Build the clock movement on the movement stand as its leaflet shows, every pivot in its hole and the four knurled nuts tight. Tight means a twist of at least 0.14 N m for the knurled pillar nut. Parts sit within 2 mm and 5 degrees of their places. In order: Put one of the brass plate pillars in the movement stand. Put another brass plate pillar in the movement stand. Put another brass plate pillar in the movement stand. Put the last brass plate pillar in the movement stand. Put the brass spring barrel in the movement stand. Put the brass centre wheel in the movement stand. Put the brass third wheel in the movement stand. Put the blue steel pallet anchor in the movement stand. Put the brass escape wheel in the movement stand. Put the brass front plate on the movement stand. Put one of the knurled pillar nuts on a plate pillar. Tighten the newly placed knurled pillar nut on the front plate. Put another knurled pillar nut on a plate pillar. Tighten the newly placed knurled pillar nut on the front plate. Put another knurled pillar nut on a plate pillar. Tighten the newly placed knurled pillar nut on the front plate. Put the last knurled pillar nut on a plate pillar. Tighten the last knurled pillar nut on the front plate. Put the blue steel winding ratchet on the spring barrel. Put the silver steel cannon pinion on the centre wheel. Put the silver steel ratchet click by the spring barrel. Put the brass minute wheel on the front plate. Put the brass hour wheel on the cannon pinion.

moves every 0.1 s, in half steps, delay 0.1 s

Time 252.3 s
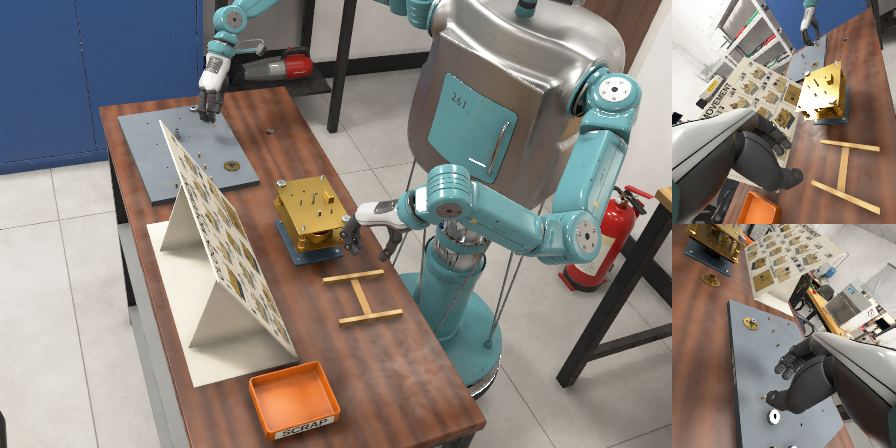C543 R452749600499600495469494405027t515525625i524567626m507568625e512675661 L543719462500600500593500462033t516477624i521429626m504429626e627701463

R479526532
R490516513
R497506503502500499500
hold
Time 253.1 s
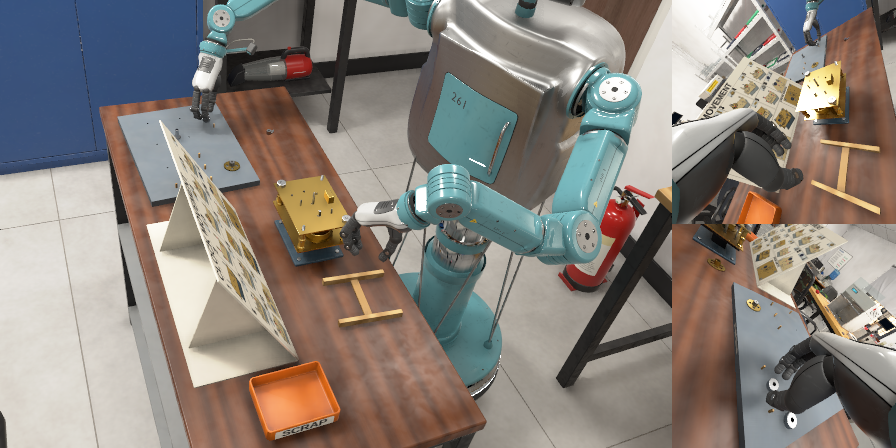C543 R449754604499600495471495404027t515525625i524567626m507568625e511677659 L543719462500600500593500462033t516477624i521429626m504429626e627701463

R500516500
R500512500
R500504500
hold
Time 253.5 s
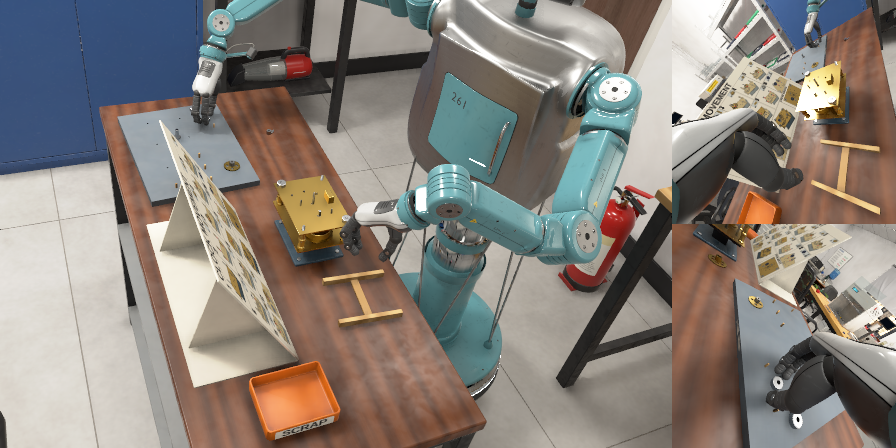C543 R449756604498600495471495404027t515525625i524567626m507568625e510677658 L543719462500600500593500462033t516477624i521429626m504429626e627701463

Rt500504500i500497500m500497500
Rt500506500i500494500m500495500
Rt500507500i500494500
Rt500507499i500494500m500495500
Rt500508499i500494500m500495500
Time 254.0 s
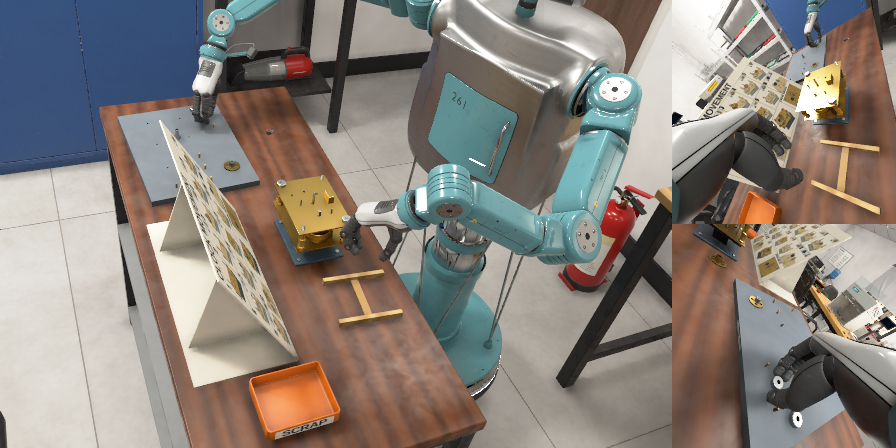C543 R449756605498600496471495404019t515529625i524562626m507564625e510677658 L543719462500600500593500462033t516477624i521429626m504429626e627701463

Rt500507499i500494500m500495500
Rt500501500i500493500m500495500
Rt501504499i499498499m499499499
Rt501509497i499497498m499497498
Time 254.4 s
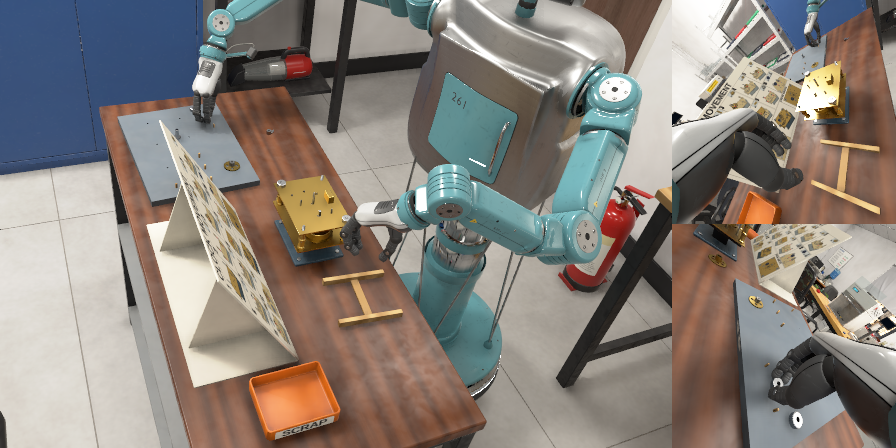C543 R449756604498600495471495404012t515531625i524556627m507559626e510677658 L543719462500600500593500463033t516477624i521429626m504429626e627701463

Rt501511497
Rt501511497i499495498m500496498
hold
hold
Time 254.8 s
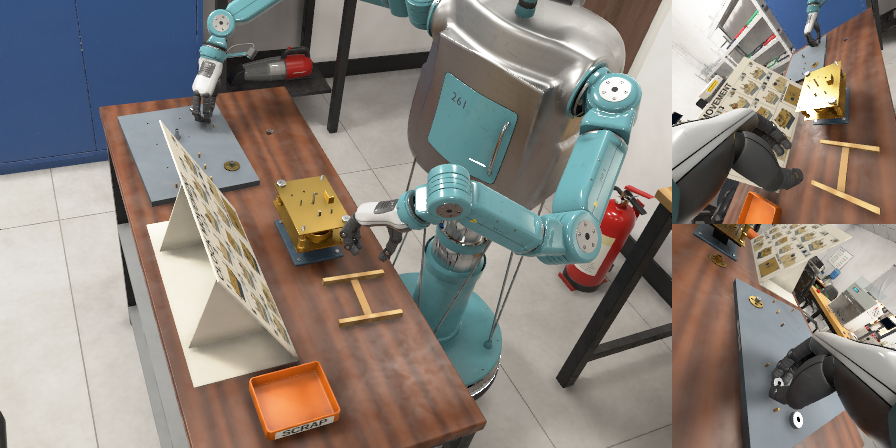C543 R449756604498600495471495404010t515533624i524557626m506559625e510677658 L543719462500600500593500462033t516477624i521429626m504429626e627701463

R500494500m500496499
R500486500
R500482500
R500482500
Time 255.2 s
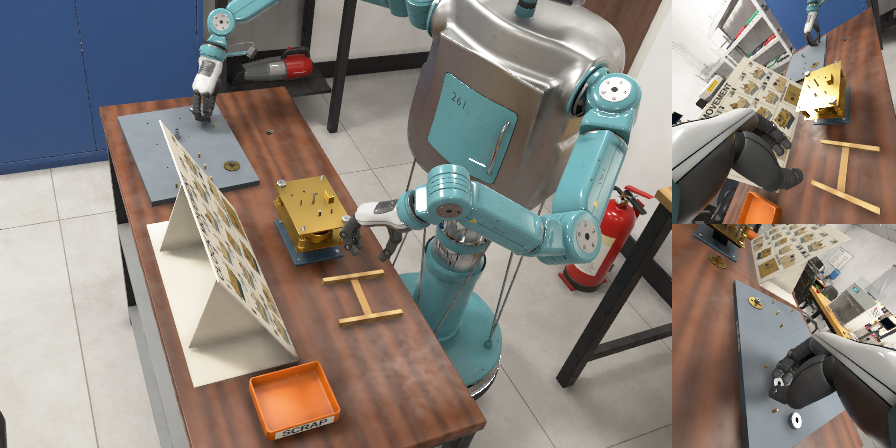C543 R449754604499600495471495404010t515533624i524557626m506560625e511677659 L543719462500600500593500463033t516477624i521429626m504429626e627701463

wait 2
R500500500
hold
R501498497500498500500
R506492489500496500500
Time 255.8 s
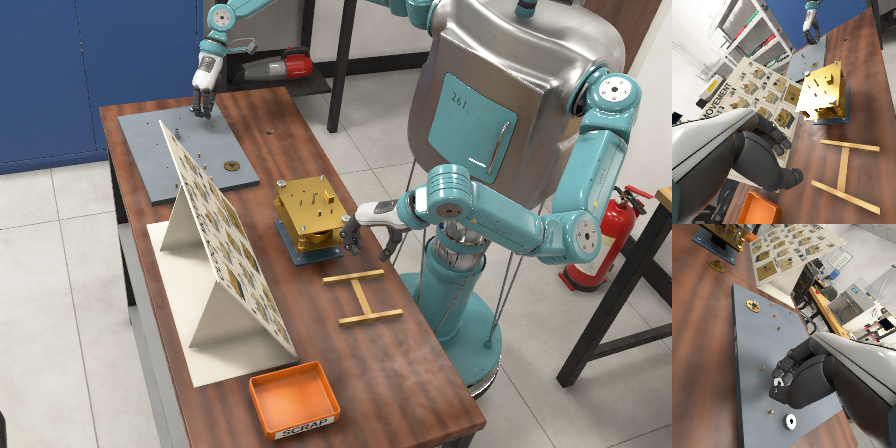C543 R449753604498600495471495404010t515533624i524557626m506560625e511676660 L543719462500600500593500462033t516477624i521429626m504429626e627701463

R515484472500492500500
R528478447500482500500
R542474424500474500500
R550472410500470500500e486496482
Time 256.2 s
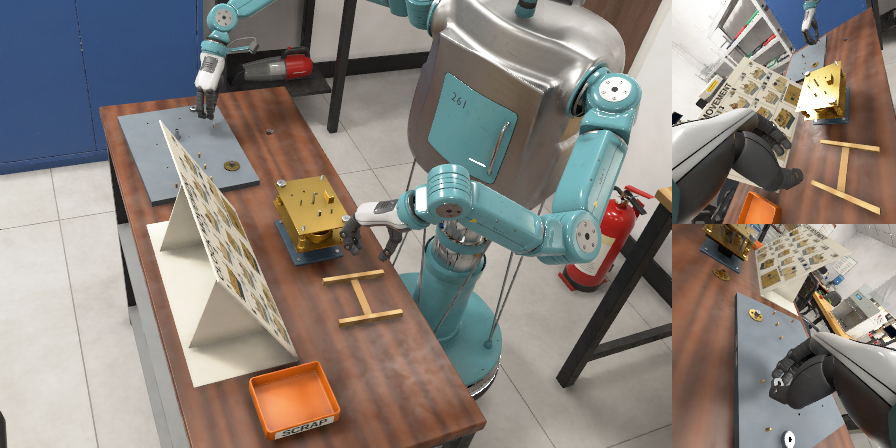C543 R453749596499600495481495402010t515533624i524557626m506560625e510676659 L543719462500600500593500462033t516477624i521429626m504429626e627701463

R553472407500468500500e480496473
R552472405498468501500e478498468
R553474407499468498500
R552474405499468498500
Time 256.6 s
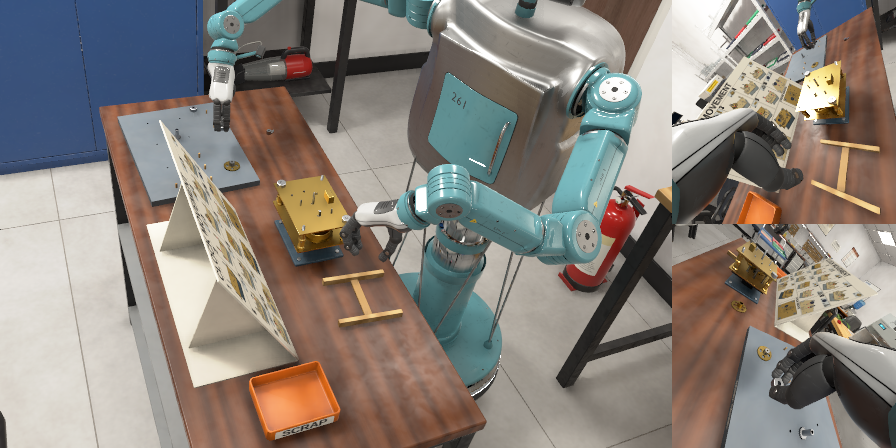C543 R466743574500600495507495400010t515533624i524557626m506560625e506675652 L543719462500600500593500462033t516477624i521429626m504429626e627701463

R552474405500468500500
R555474406500468500500
R553472407498470501500
R552472405498470501500e474494431
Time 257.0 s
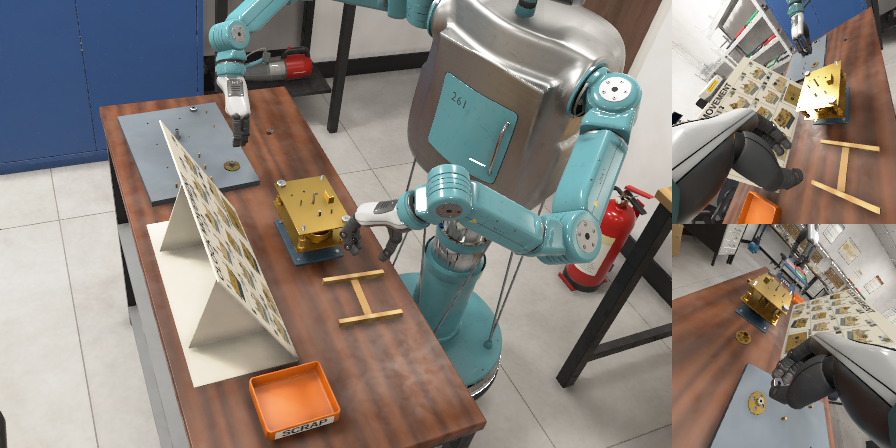C543 R476738557501600495527495404010t515533624i524557626m506560625e501677640 L543719462500600500593500463033t516477624i521429626m504429626e627701463

R552472405500468500500
R552472405500468500500
R553474407500470500500
R553474407498470501500
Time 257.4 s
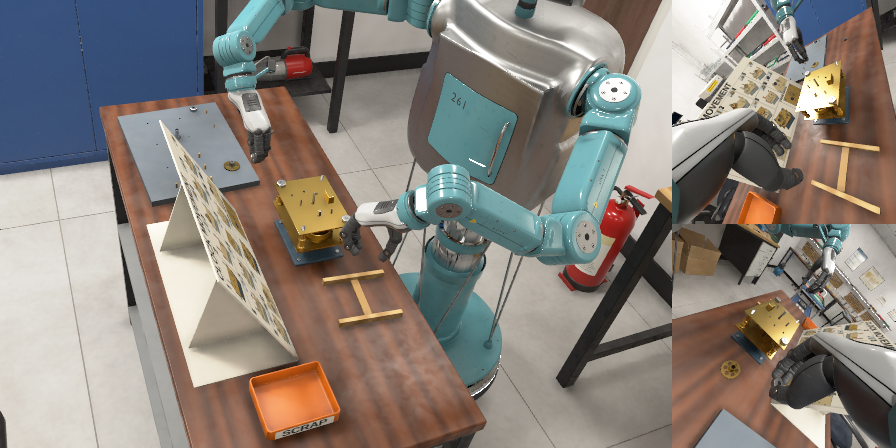C543 R487732537502600495548495413010t515533624i524557626m506560625e496676622 L543719462500600500593500463033t516477624i521429626m504429626e627701463

R552472405498468501500
R554472404500468500500e504490393
R554474404500468500500e513488389
R553476407500468500500e522490385
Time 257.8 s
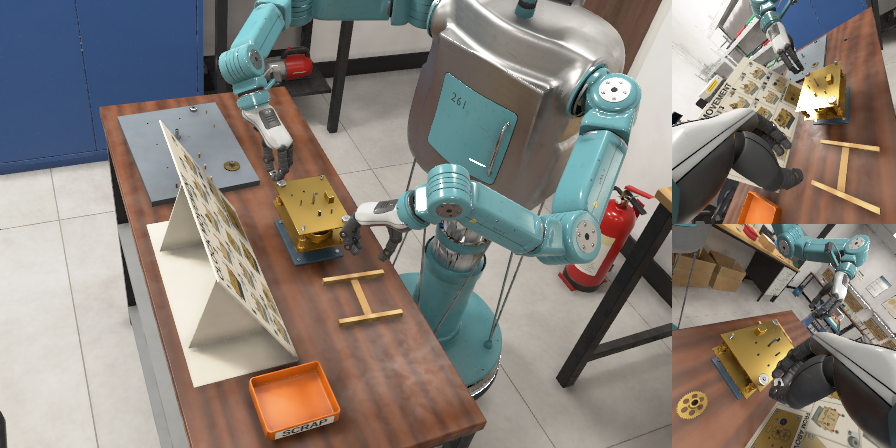C543 R500725514503600496569495428010t515533624i524557626m506560625e497674600 L543719462500600500593500462033t516477624i521429626m504429626e627701463

R551480408498468501500
R546488416498468501500
R540502429501470502500
R530518447501480502500
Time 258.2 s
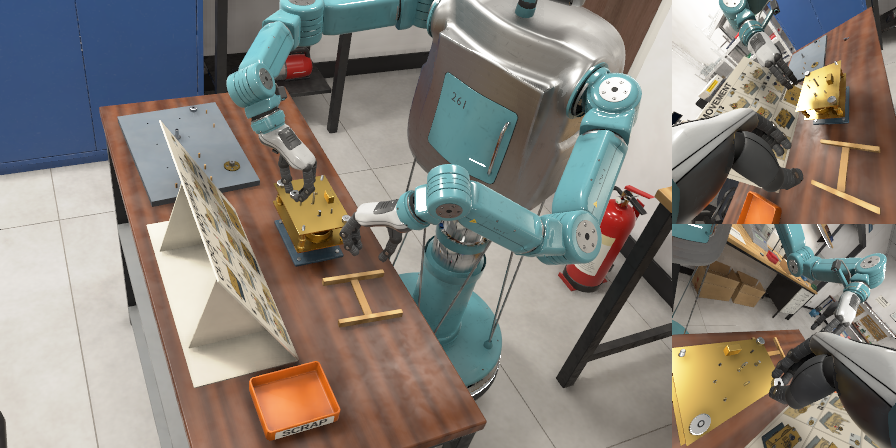C543 R510723497504600496584495446010t515534624i524557626m506560625e506674576 L543719462500600500593500463033t516477624i521429626m504429626e627701463

R522528463
R511532480498500501500
R503530490
R500520496
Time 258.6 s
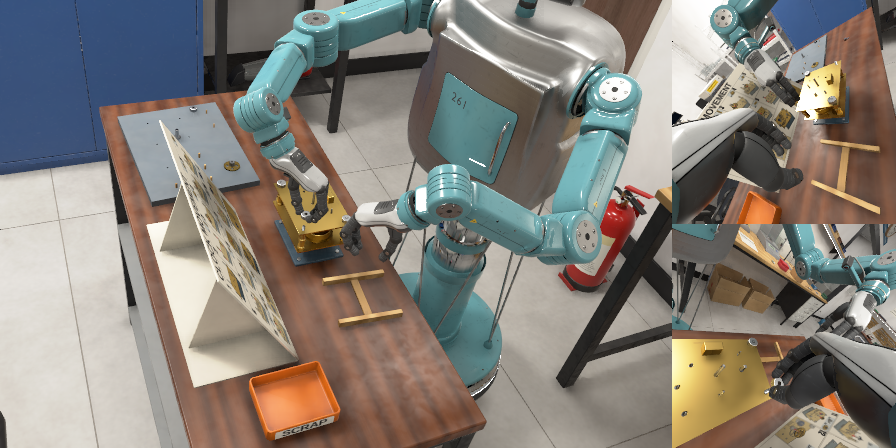C543 R513728492503600496586495449010t515534624i524557626m506560625e511678569 L543719462500600500593500462033t516477624i521429626m504429626e627701463

hold
R500500500
hold
hold
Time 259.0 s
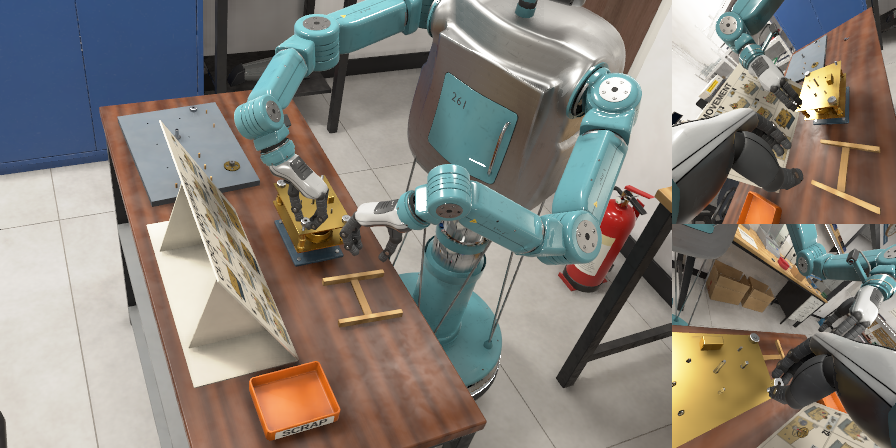C543 R514730491503600496586495449010t515534624i524557626m506560625e511678569 L543719462500600500593500462033t516477624i521429626m504429626e627701463

hold
R498502501
R496504502
R498504501
Rt502509498i499494498m500495498
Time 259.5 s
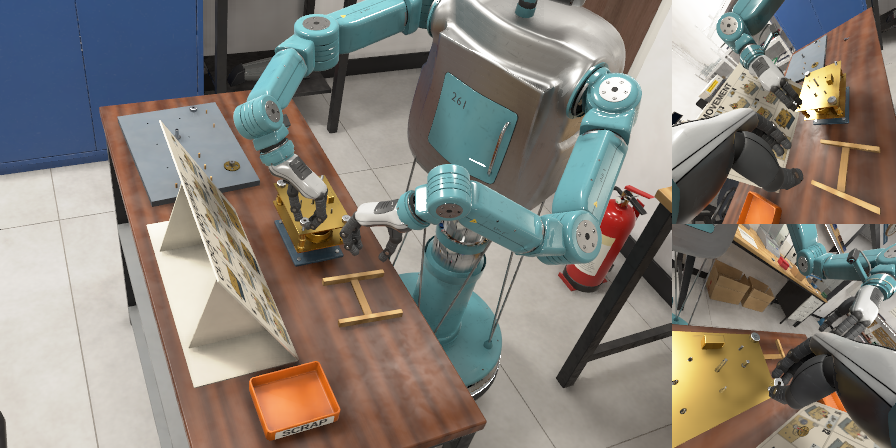C543 R513731492503600496586495449010t515534624i524557626m506560625e511679569 L543719462500600500593500462033t516477624i521429626m504429626e627701463

hold
hold
R500504500
R500506500
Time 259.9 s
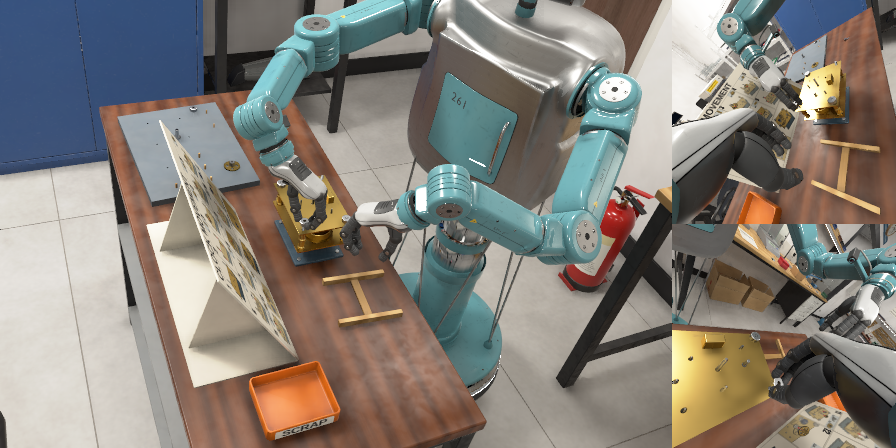C543 R513731491503600496586495449010t515533625i524557626m506559625e511679569 L543719462500600500593500462033t516477624i521429626m504429626e627701463

R500508500
R500508500
hold
hold
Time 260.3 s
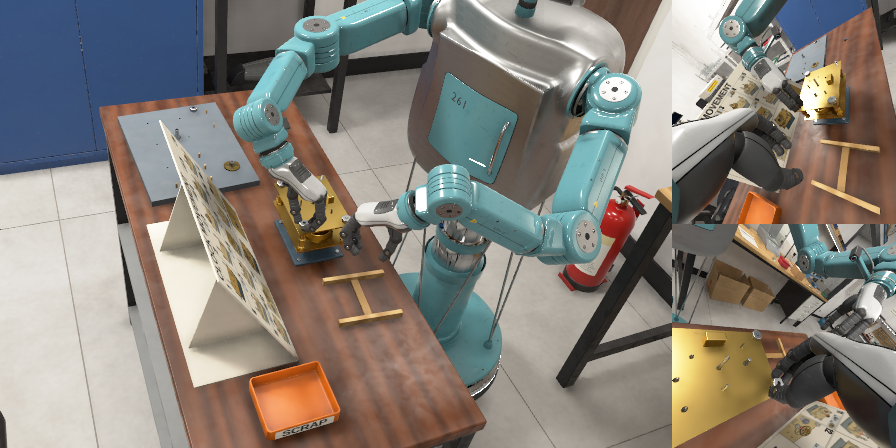C543 R513732491503600496586495449010t515533625i524557626m506559625e511680569 L543719462500600500593500462033t516477624i521429626m504429626e627701463

hold
R498504501501500497500t501514495i498492497m500493497
R497508499504504498500t502518494i497490497m499492496
R497508499504520498500t502517494e488496518
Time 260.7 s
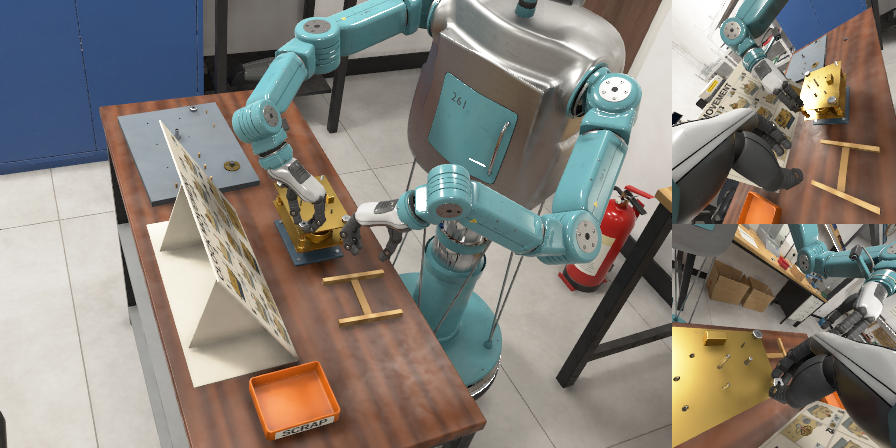C543 R513733491504600497585495447009t515534624i524557626m506559625e512680568 L543719462500600500593500463033t516477624i521429626m504429626e627701463

R498502501502540499500
R499502503500566500500t502516495i498490496
R498502501499584503500e452472582
R499500503498582501500e465450562
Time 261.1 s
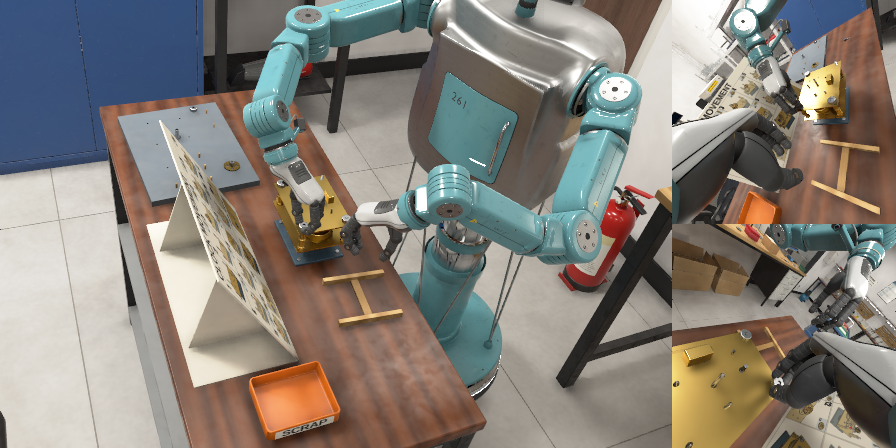C543 R513734491502600497556496417008t515535624i524557626m506559625e504677581 L543719462500600500593500462033t516477624i521429626m504429626e627701463

R499500503497570499500
R498502501499564498500
R499502503499560498500
R501502502500558500500e506456493
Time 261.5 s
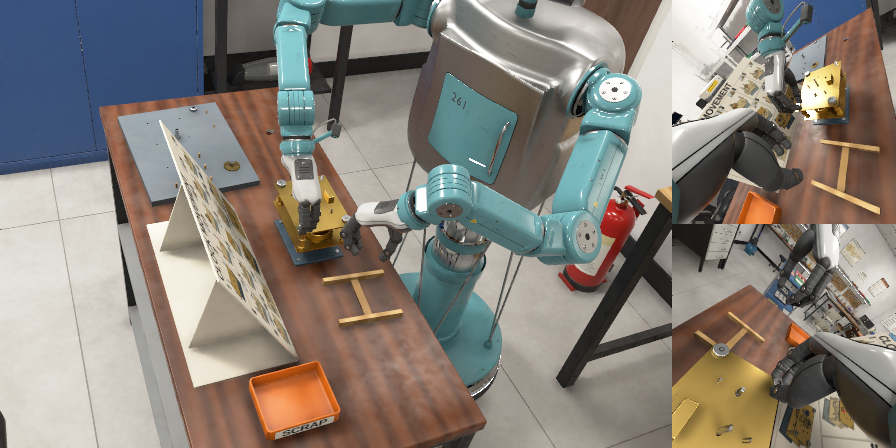C543 R513734491501600495511495401008t514535624i524557626m506559625e501664585 L543719462500600500593500462033t516477624i521429626m504429626e627701463

R501502502500556500500e501492502
R501502502500560500500e499522498
R501502502500574500500
R501502502501588502500t503514496
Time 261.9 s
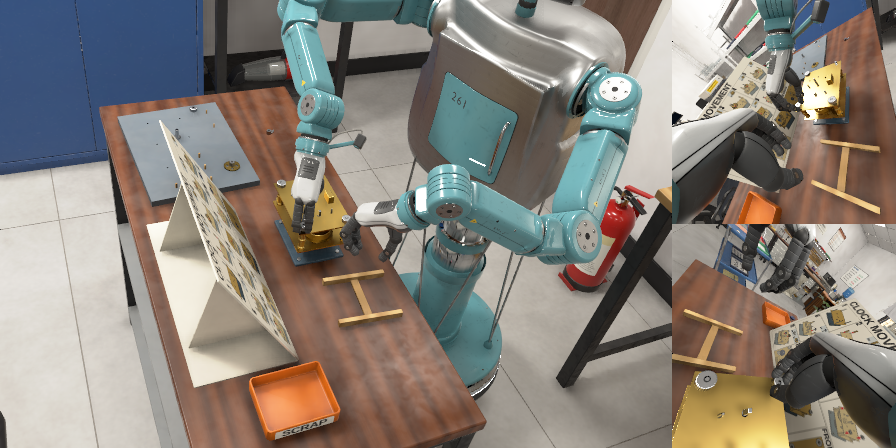C543 R514734491499600496466495406008t514535624i524557626m506559625e502665584 L543719462500600500593500463033t516477624i521429626m504429626e627701463

R500502500501596502500
R500502500500596500500i497489496e535508434
R501502502500578500500t502514495
R501502502501556502500t501510497i498493497m500495498
